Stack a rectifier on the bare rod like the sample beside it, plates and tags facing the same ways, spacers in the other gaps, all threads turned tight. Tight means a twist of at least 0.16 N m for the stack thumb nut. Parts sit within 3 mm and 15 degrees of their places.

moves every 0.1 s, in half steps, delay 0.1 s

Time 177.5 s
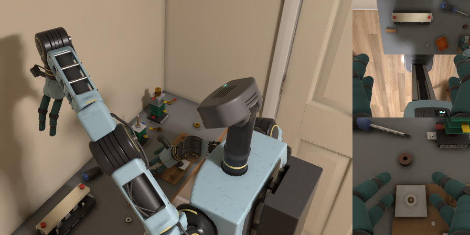C541 R489824557439571536550500586055t519465631i519536631m481535631r481465631e599791532 L431705483500600500551500586112t519566631i519434631m481434631r481566631e472683427

R501502497
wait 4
R502500499
hold
hold
hold
Rm500496500r500504500
R501498497
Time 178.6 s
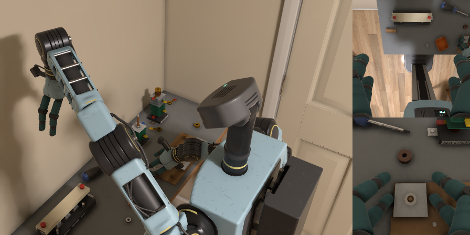C541 R489826557439571536550500586055t519465631i519536631m481535631r481465631e599791531 L431705483500600500551500586112t519566631i519434631m481434631r481566631e472683427

hold
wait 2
Rm500498499r500502500
Rm500497499r500504500
Rm500496499
Rm500495499r500505500
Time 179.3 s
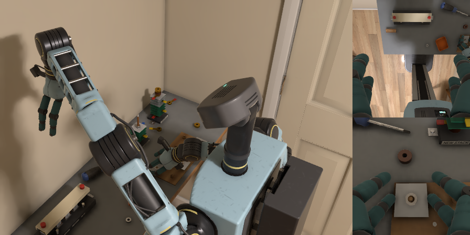C541 R489825557439571536550500586055t519465631i519536631m481532631r481468631e599791531 L431705483500600500551500586112t519566631i519434631m481434631r481566631e472683427

hold
Rm500495500r500506499
hold
Rm500495501r500505499
hold
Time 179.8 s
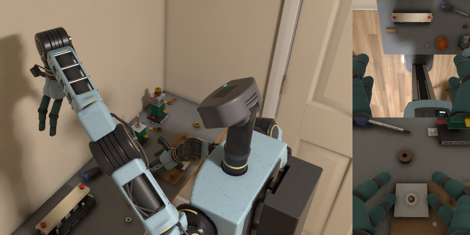C541 R489825557439571536550500586055t519465631i519536631m481532631r481469631e599791531 L431705483500600500551500586112t519566631i519434631m481434631r481566631e472683427

R501490497
R501478497e498494511
R500462500e495492518
R497446507e491492526
R489422527e477492537
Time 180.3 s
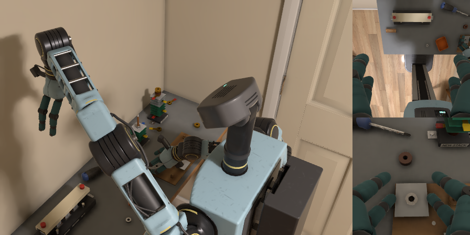C541 R489822557439571536550500586055t519465631i519536631m481532632r481469631e599790532 L431705483500600500551500586112t519566631i519434631m481434631r481566631e472683427

R477400549e458488552
R467386570e442482565
R463380582e431476570
R461378589e424470570
R460382592e422464567
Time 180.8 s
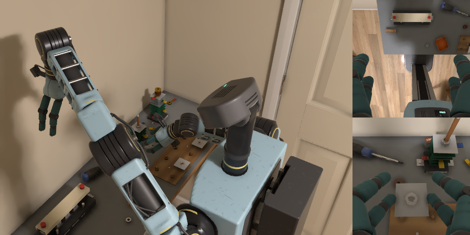C541 R484802568439571536550500586055t519465631i519536631m481532632r481469631e590787543 L431705483500600500551500586112t519566631i519434631m481434631r481566631e472683427

R456394599
R454418603501502502500
R455472595
R461522574
R467544548
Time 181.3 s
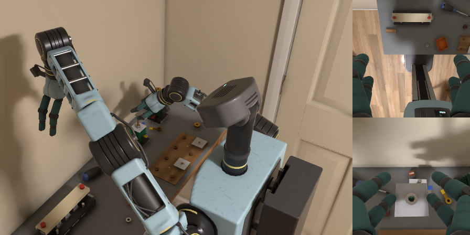C541 R474783589439571536551500586055t519465631i519536631m481532632r481469631e573780555 L431705483500600500551500586112t519566631i519434631m481434631r481566631e472683427

R475538527
R485522510
hold
hold
hold
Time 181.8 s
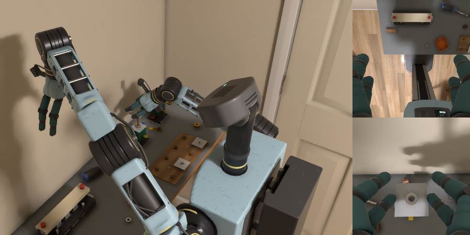C541 R469789596439571536551500586055t519465631i519536631m481532632r481469631e569780555 L431705483500600500551500586112t519566631i519434631m481434631r481566631e472683427

hold
R499502496
R501504494
R501506494
R502506496
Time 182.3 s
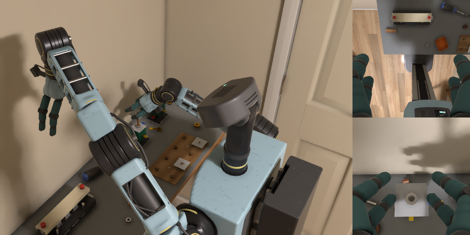C541 R469790596439570536551500586055t519465631i519536631m481532632r481469631e570781555 L431705483500600500551500586112t519566631i519434631m481434631r481566631e472683427

R501504497
R501502497
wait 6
R502496496
hold
hold
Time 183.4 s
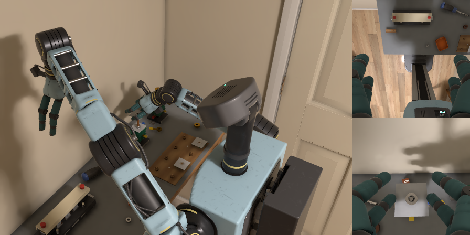C541 R469791596439570536551500586055t519465631i519536631m481532632r481469631e570781554 L431705483500600500551500586112t519566631i519434631m481434631r481566631e472683427

R501498497
hold
R501500497
R501502497
R501506497
R501510497
R501516497
R501524497
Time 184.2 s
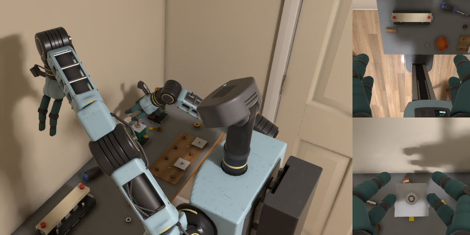C541 R469792596439570536551500586055t519465631i519536631m481532632r481469631e570781554 L431705483500600500551500586112t519566631i519434631m481434631r481566631e472683427

R501536497
R501554497
R502556496
R502544496
R502524496
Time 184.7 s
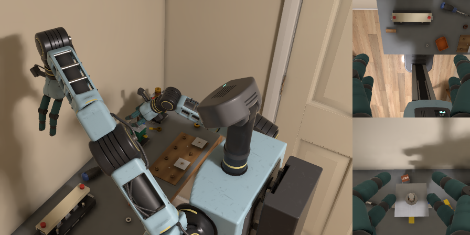C541 R468801596439570536551500586055t519465631i519536631m481532632r481469631e571784551 L431705483500600500551500586112t519566631i519434631m481434631r481566631e472683427

hold
R501502497
Re499494506
hold
hold
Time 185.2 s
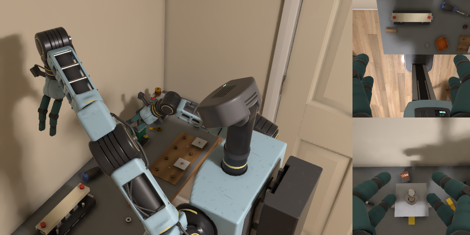C541 R469805596439570536551500586055t519465631i519536631m481532632r481469631e572785551 L431705483500600500551500586112t519566631i519434631m481434631r481566631e472683427

hold
Rm500500499r500500499
R501498497m500499500r500499500
Rt500498500i500502500m500502500r500498500
R502496496t500495500i500505500m500504500r500496500
R507482493t500497500i500503500
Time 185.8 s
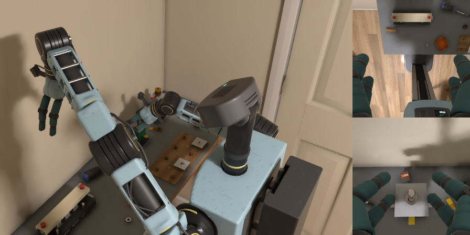C541 R468805596439570536551500586057t519464631i519537631m481533632r481467631e572784551 L431705483500600500551500586112t519566631i519434631m481434631r481566631e472683427

R517466489i500501500m500507500r500495500
R538452474m500505499
R561448462m500503499
R564452459
R554462466
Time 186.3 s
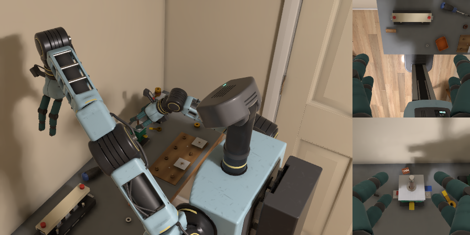C541 R476797592439570536551500586061t519461631i519539631m481539631r481462631e578783552 L431705483500600500551500586112t519566631i519434631m481434631r481566631e472683427

R532478479
hold
Rm500499500
R501498497
hold
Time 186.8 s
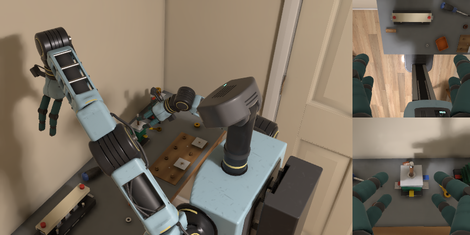C541 R481793589439570536551500586061t519461631i519539631m481539631r481462631e584782551 L431705483500600500551500586112t519566631i519434631m481434631r481566631e472683427

Rt500506500i500494500m500494500r500506500
Rt500512500i500488500m500488500r500512500
Rt500512500i500488500m500488500r500512500
Rt500505500i500495500m500495500r500504500
Rt500505499i500491498m500491498r500508498
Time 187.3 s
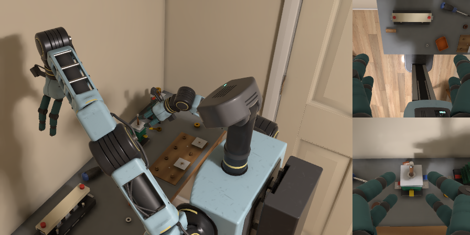C541 R481793588439570536551500586040t519472631i519529631m481528631r481472631e584782551 L431705483500600500551500586112t519566631i519434631m481434631r481566631e472683427

Rt500504500i500495500m500495500r500505500
Rt500506499i500491498m500491498r500509498
Rt500502501i500499501m500499501r500501501
Rt500506499i500491498m500491498r500508498
Rt500499501i500502501m500502501r500498501
